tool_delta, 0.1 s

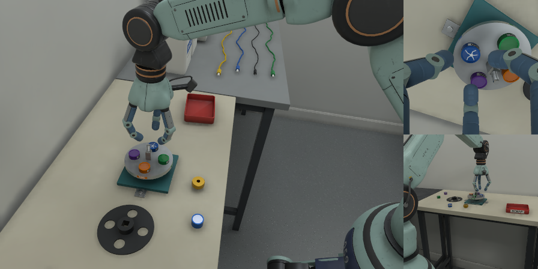R -78 454 526, -1 100 -1, -14 -1 -99, 42, tips 0 -29 147, 25 15 146, -25 15 147. Camera 547, 5 65 76, 100 -8 0

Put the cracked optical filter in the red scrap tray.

R501499513501500500499i499500501m500500500
